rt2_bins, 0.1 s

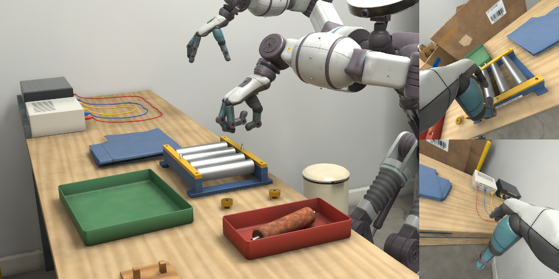R 361 -651 236, 0 0 -100, 71 -70 0, 119, tips 21 -14 152, 30 130 154, 6 130 155. L 716 -79 117, 2 4 -100, -96 27 0, 17, tips 24 -32 134, 25 -84 135, 8 -54 90. Base. Camera 1782 1116 575, -60 -75 -29, -77 63 -4

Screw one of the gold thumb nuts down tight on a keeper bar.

0 128 128 128 128 128 128 0 128 128 128 128 128 128 128 128 128 128 128 128 128 128 128 219 128 128 128 128 128 128 128 128 128 128 128 128
